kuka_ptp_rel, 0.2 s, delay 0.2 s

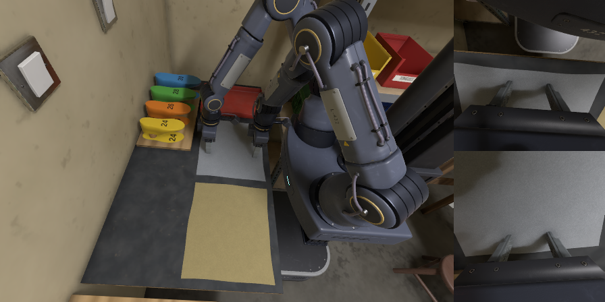R joints -24 53 -20 104 -8 29 19, 448 -122 773, 0 0 -100, 2 100 0, 67. L joints -52 63 3 108 -32 29 83, 267 -120 773, 0 0 -100, 1 100 0, 66. Torso joints 492. Base. Camera 423 419 1414, -6 -62 -78, -99 -4 10

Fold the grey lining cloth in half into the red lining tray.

R: PTP_REL {A1 0.09, A2 -0.08, A3 0.02, A4 0.08, A5 -0.01, A6 -0.06, A7 -0.07}
R: GRIP(48.2)
L: PTP_REL {A1 0.07, A2 -0.01, A3 0.04, A4 0.01, A5 0.01, A6 -0.02, A7 -0.08}
L: GRIP(55.7)
